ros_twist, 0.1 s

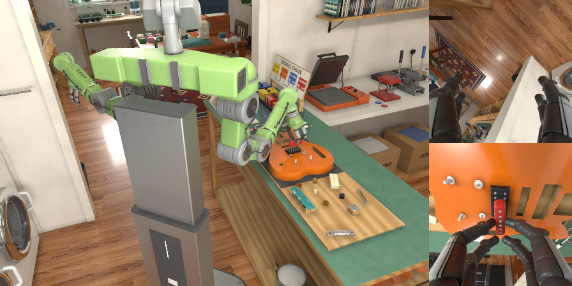R 550 -327 125, 23 -22 -95, 66 75 -1, 13, tips 19 -14 146, 18 14 146, -18 10 147, -18 -10 147. L 333 791 305, 49 23 -84, -87 19 -45, 126, tips 18 74 147, 18 -74 147, -18 -74 147, -18 74 147. Base. Camera -853 -570 966, 76 38 -52, 42 -91 -5

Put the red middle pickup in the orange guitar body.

right_twist: {linear: {x: 0.066, y: 0.106, z: -0.030}, angular: {x: -0.05, y: 0.00, z: -0.14}}
right_gripper: {position: 0.000}
right_thumb: {thumb_x: 0.000, thumb_y: 0.000, thumb_z: 0.000}
right_index: {index_x: 0.000, index_y: 0.000, index_z: 0.000}
right_middle: {middle_x: 0.000, middle_y: 0.000, middle_z: 0.000}
right_ring: {ring_x: 0.000, ring_y: 0.000, ring_z: 0.000}
left_twist: {linear: {x: 0.000, y: 0.000, z: 0.000}, angular: {x: 0.00, y: 0.00, z: 0.00}}
left_gripper: {position: 0.126}
left_thumb: {thumb_x: 0.000, thumb_y: 0.000, thumb_z: 0.000}
left_index: {index_x: 0.000, index_y: 0.000, index_z: 0.000}
left_middle: {middle_x: 0.000, middle_y: 0.000, middle_z: 0.000}
left_ring: {ring_x: 0.000, ring_y: 0.000, ring_z: 0.000}
cmd_vel: {linear: {x: 0.000, y: 0.000}, angular: {z: 0.00}}
